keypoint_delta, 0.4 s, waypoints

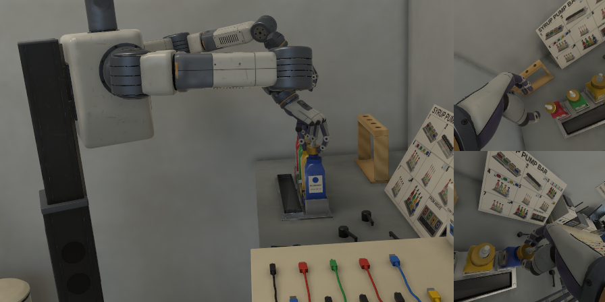R 209 390 1425, 0 100 1, 86 0 -52, 30, tips 15 23 124, 24 69 125, 6 68 125, -10 43 56, -22 41 51. L 216 263 1697, 0 100 0, -100 0 3, 49, tips 16 -15 124, 24 -79 125, 6 -79 126, -10 -41 66, -21 -39 60. Base. Camera 587, -2 26 97, 100 9 0

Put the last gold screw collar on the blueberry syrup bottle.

R499502502535500507463500490t502529491i498485495m500486495r500499500l500500501 L500501500505499499496499500t500500500i500500500m500500500r500500499l500500500 B500500500
